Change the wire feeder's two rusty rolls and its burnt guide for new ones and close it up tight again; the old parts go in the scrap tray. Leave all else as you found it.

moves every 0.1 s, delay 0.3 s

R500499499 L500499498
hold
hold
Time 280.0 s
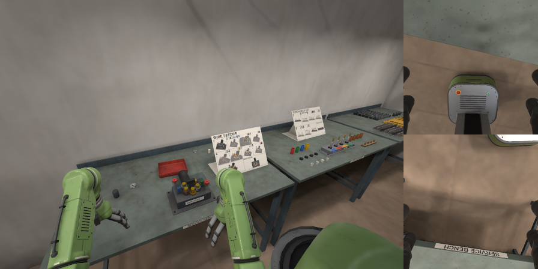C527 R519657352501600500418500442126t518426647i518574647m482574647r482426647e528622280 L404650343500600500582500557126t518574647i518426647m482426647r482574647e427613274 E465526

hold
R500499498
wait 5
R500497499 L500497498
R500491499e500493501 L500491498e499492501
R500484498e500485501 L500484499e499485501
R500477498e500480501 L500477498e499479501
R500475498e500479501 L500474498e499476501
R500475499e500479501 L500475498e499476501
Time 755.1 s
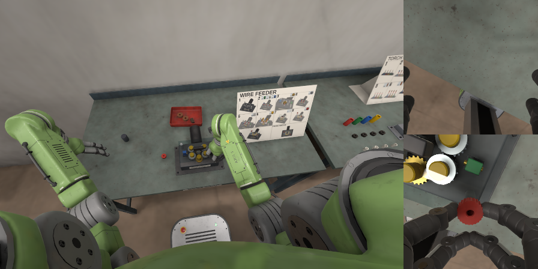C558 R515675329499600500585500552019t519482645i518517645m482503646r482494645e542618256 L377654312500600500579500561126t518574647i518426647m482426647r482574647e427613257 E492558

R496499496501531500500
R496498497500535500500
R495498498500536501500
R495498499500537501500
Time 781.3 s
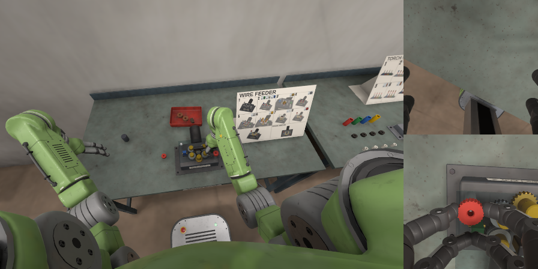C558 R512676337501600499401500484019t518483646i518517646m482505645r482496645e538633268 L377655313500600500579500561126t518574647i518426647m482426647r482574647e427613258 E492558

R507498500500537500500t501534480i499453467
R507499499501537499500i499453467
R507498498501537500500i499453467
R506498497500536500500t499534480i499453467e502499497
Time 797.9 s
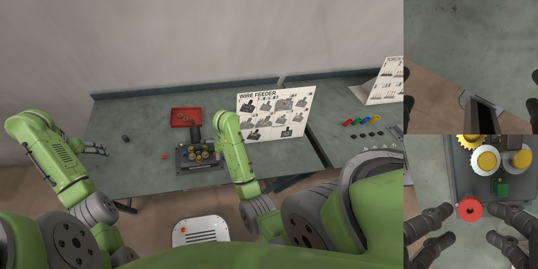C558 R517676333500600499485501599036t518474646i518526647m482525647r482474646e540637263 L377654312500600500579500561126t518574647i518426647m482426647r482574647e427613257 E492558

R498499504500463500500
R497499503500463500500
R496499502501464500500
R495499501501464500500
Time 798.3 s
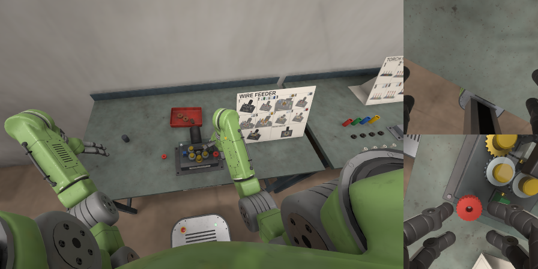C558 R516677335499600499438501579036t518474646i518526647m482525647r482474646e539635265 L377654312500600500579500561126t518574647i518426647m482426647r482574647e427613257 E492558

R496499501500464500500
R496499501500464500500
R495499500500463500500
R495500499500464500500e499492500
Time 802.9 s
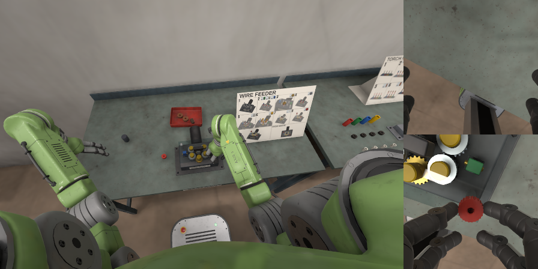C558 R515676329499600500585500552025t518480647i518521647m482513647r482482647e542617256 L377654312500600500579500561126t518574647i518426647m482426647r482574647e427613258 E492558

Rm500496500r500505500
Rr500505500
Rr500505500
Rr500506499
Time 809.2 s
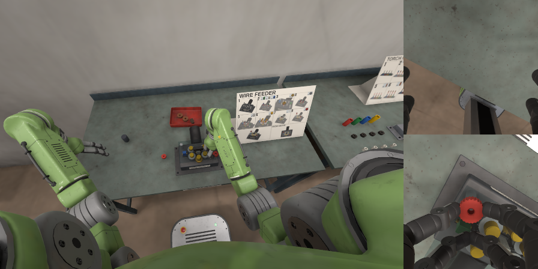C558 R510677336501600500422501438019t519483646i518518645m482503646r482494645e537631266 L377653312500600500579500561126t518574647i518426647m482426647r482574647e427613258 E492558

R502499502501518500500i502453467
R502499502501518500500i502453467
R502499502500517500500i502453467
R502499502500517500500i502453467
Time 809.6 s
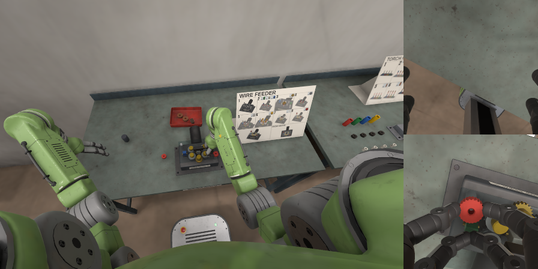C558 R511677336501600499409500460019t519484646i518518645m482503646r482494645e537632267 L377654313500600500579500561126t518574647i518426647m482426647r482574647e427613258 E492558

R502498501501517500500i502453467
R502498501501517500500i502453467
R502499501500518500500i502453467
R502498501500518500500i502453467
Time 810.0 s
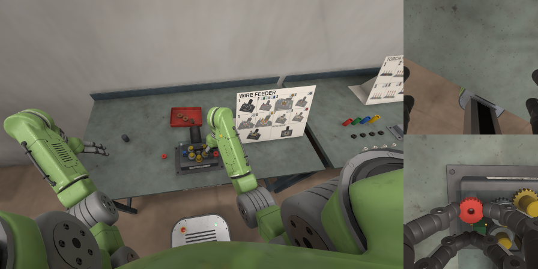C558 R512677337501600499401501485019t519483646i518518645m482503646r482494645e537633268 L377653313500600500579500561126t518574647i518426647m482426647r482574647e427613258 E492558

R502498501501517500500i502453467
R502498501501517500500i502453467
R502498500500518500500i502453467
R502498500500518500500i502453467
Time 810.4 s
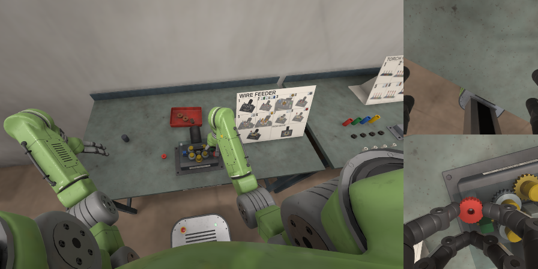C558 R513677337501600498401501511019t519483646i518518645m482503646r482494645e538634267 L377653313500600500579500561126t518574647i518426647m482426647r482574647e427613258 E492558

R502498500501518501500i503453467
R502498500501518501500t499534480i503453467
R502498499500517500500i503453467
R502498500500515500500i503453467
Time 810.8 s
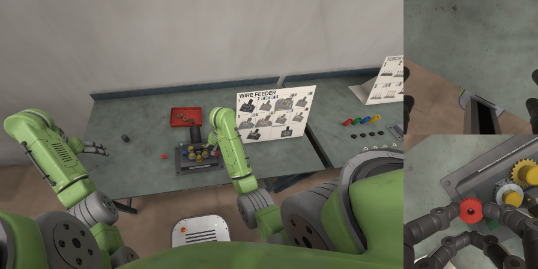C558 R514677336501600498407501536019t519483646i518518645m482503646r482494645e538635267 L377654313500600500579500561126t518574647i518426647m482426647r482574647e427613258 E492558

R502498500500510500500i503453467
R502498500500507500500i503454467
R502498500501506500500i503453467
R502498500501506500500i503453467
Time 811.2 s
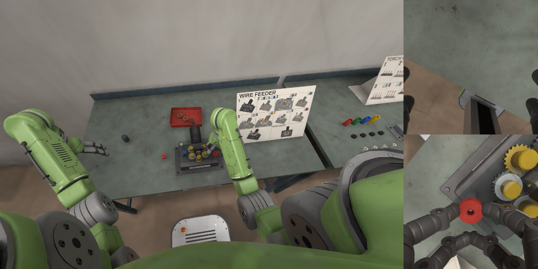C558 R515677336500600499419501558019t518483646i518518645m482503646r482494645e538637266 L377653313500600500579500561126t518574647i518426647m482426647r482574647e427613258 E492558

R502498500500506500500i502453467
R502498500500508500500i502453467
R503498499500513500500i502453467
R503497499500516500500i502453467
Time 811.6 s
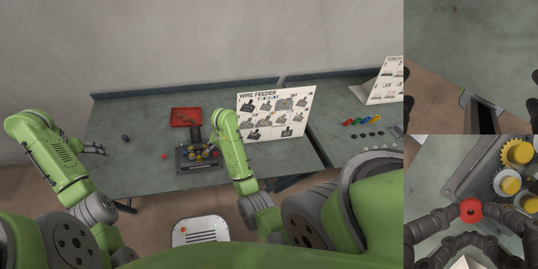C558 R515677335500600499425501566019t518483646i518518645m482503646r482494645e539637266 L377654312500600500579500561126t518574647i518426647m482426647r482574647e427613258 E492558

R503497499501517500500i502453467
R503497499501518500500i502453467e501498498
R503498498500518500500i502453466
R503498498500517501500i502453466
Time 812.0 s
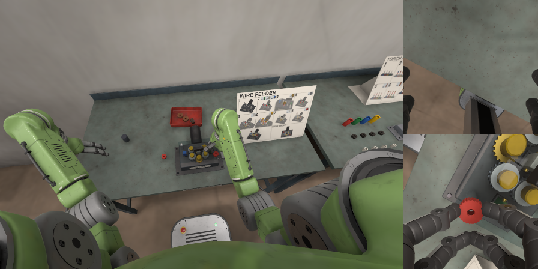C558 R516676334500600498437501578019t518483646i518518645m482503646r482494645e539637265 L377654312500600500579500561126t518574647i518426647m482426647r482574647e427613257 E492558

R503498498501517501500i502453467e501498498
R502497498501518500500i502453467
R503497498500518500500i502453467
R503497498500517500500i502453466
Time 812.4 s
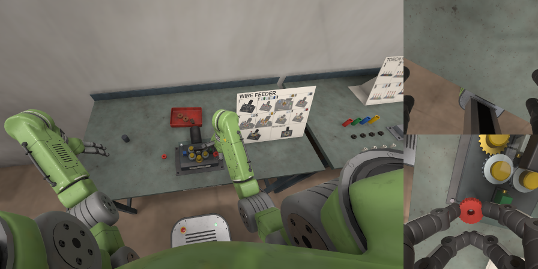C558 R516677334499600499460501591019t518483646i518518645m482503646r482494645e539638264 L377654312500600500579500561126t518574647i518426647m482426647r482574647e427613257 E492558

R502498498500517500500i502453466e501498498
R502498498501514500500i502453466
Ri502453467
Ri502453467
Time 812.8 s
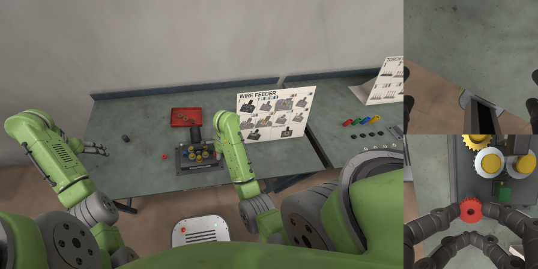C558 R517677333499600499485501599019t518483646i518518645m482503646r482494645e540638263 L377654312500600500579500561126t518574647i518426647m482426647r482574647e427613257 E492558

Ri502453466
Ri502453466
Rt500518492i501473487m500473483r500526485
Rt500501500i500499500m500499500r500501500
Rt500499500i500501500m500501500r500499500
Rt500499500i500501500m500501500
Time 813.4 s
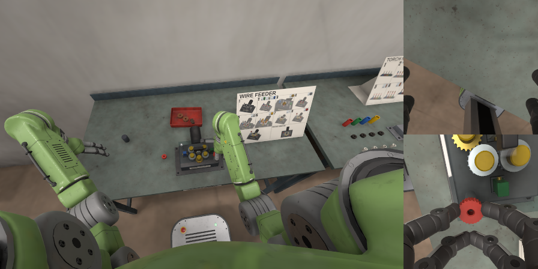C558 R517677332500600499497500600019t518483646i518518645m482503646r482494645e540638262 L377654312500600500579500561126t518574647i518426647m482426647r482574647e427613257 E492558

Rt500499499i500501500m500501499r500499499
Rt500499499i500502499m500501499r500498499
Rt500492500i500509500m500511500r500488500
Rt500489500i500509500m500518500r500484500
Rt501493500i500506501m500517500r500486501
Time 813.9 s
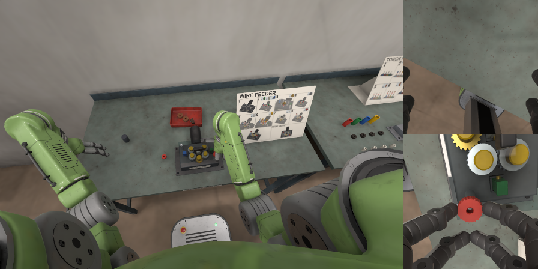C558 R517677332500600500497500600025t518479646i518520646m482506647r482492646e540638263 L377654312500600500579500561126t518574647i518426647m482426647r482574647e427613257 E492558

Rt501499501i500501501m500511500
Rt500503501i500498501
Rt500504500i500497500
R501500500500496500500i500498500r500499500
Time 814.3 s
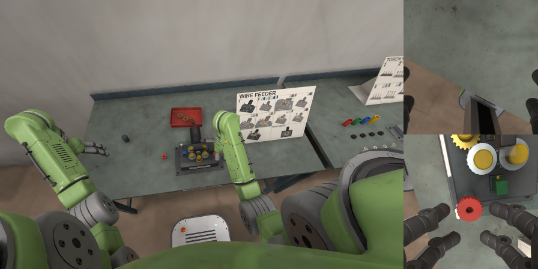C558 R517677332499600500497500600042t518470646i518528646m482521647r482478646e540638263 L377654312500600500579500561126t518574647i518426647m482426647r482574647e427613257 E492558

R500500501500489500500
R500500502500480500500
R500500504500470500500
R500499505500465500500
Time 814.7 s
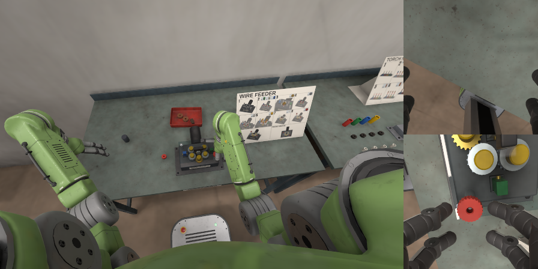C558 R517677332500600500495500600037t518474647i518526647m482525647r482475647e540638263 L377654312500600500579500561126t518574647i518426647m482426647r482574647e427613257 E492558

R499499504500464500500
R498499504500464500500
R496499504500463501500
R496499503500463500500
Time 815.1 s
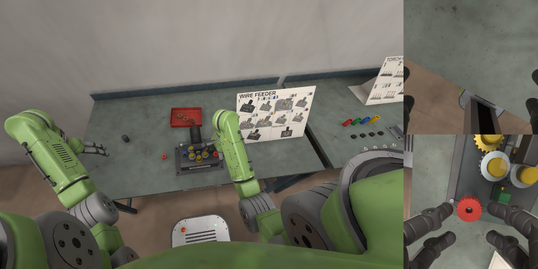C558 R516677334500600499456501590036t519474646i518526647m482525647r482474647e539636264 L377654312500600500579500561126t518574647i518426647m482426647r482574647e427613257 E492558

R496499501500464500500
R496499500500464500500
R496499500500464500500
R495499499500463501500
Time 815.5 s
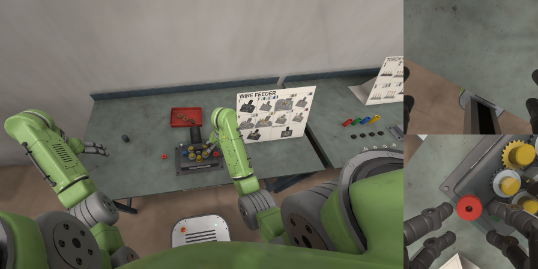C558 R515677336500600499415501553036t519474646i518526647m482525647r482474647e539634266 L377654312500600500579500561126t518574647i518426647m482426647r482574647e427613257 E492558

R494499499500463501500
R495500498501464500500
R495500498501464500500
R496499498500464500500
